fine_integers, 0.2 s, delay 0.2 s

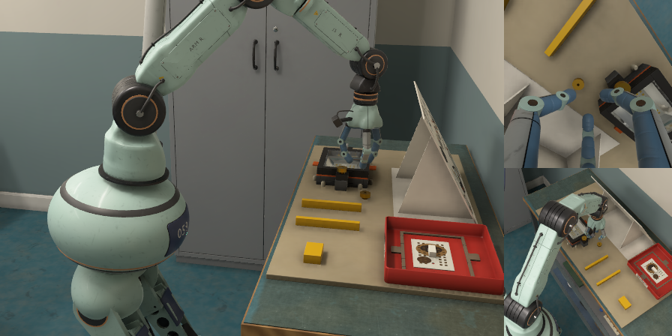R 484 229 113, -1 0 -100, -25 97 0, 40, tips 0 -28 147, 24 14 147, -24 14 146. Base. Camera 509 -1284 617, -19 92 -33, 98 20 1
48439,22859,11326,3874,-31079,-53,3974,0,-2789,14659,2404,1404,14650,-2414,1396,14646,0,0,0

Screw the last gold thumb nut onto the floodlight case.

49656,21831,11207,15695,-27185,-35,3989,0,-2798,14658,2432,1351,14647,-2385,1388,14684,4,-1,-2
